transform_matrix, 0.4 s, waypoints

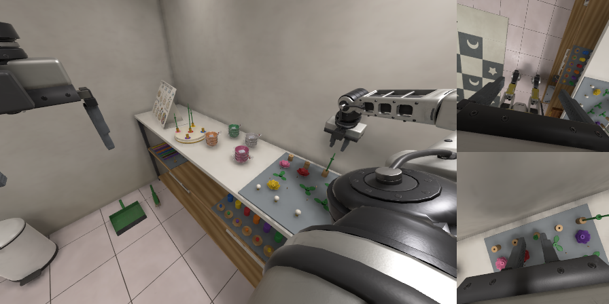R 156 -743 173, -4 -37 -93, -99 11 0, 30. L 404 -14 373, 0 0 -100, 0 -100 0, 110. Base. Head -45 35. Camera 102 -62 505, 58 -58 -57, -71 -71 0
right matrix: -0.100 -0.994 -0.040 0.156 -0.922 0.107 -0.371 -0.743 0.374 0.000 -0.928 0.173; gripper: 0.030
left matrix: 1.000 0.001 0.000 0.404 0.001 -1.000 0.000 -0.014 0.000 0.000 -1.000 0.373; gripper: 0.110
base: 0.000 0.000 0.000
head: -0.785 0.609

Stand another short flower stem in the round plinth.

right matrix: -0.142 -0.988 -0.058 0.154 -0.917 0.154 -0.369 -0.743 0.373 0.001 -0.928 0.125
